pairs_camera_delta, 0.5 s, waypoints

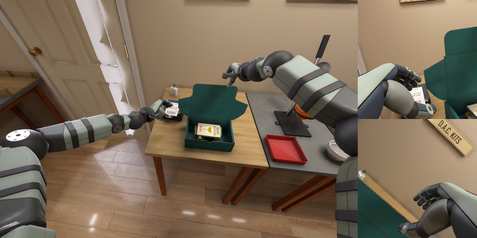R 215 -168 649, -14 40 91, 11 -90 42, 48, tips 13 9 105, 18 70 105, 4 70 105, -10 70 102. L -40 -40 708, 71 27 65, 6 90 -43, 47, tips 13 -9 105, 17 -69 105, 3 -70 105, -11 -70 102. Base. Head 7 45. Camera 662, 0 -71 -71

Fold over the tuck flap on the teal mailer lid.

R: position x=+0 y=+0 z=+0 grip=+1 thumb thumb_x=+0 thumb_y=-1 thumb_z=+0 index index_x=+0 index_y=+0 index_z=+0 middle middle_x=+0 middle_y=+0 middle_z=+0 ring ring_x=+0 ring_y=+0 ring_z=+0 | L: position x=-27 y=-28 z=+22 rotation rx=-16.7 ry=-5.4 rz=-21.7 grip=+1 thumb thumb_x=+0 thumb_y=+0 thumb_z=+0 index index_x=+0 index_y=+0 index_z=+0 middle middle_x=+0 middle_y=+0 middle_z=+0 ring ring_x=+0 ring_y=+0 ring_z=+0 | base forward=+0 left=+0 turn_left=+0.0
